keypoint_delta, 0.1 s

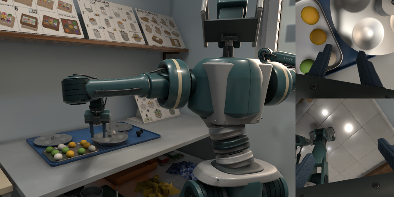R 603 148 1190, 0 100 0, 97 0 26, 110. L -230 341 1052, -2 98 21, 99 0 10, 44. Base. Camera 419, 0 15 99, 100 -2 0

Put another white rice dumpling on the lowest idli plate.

R500500500 L480517466495498512496498506
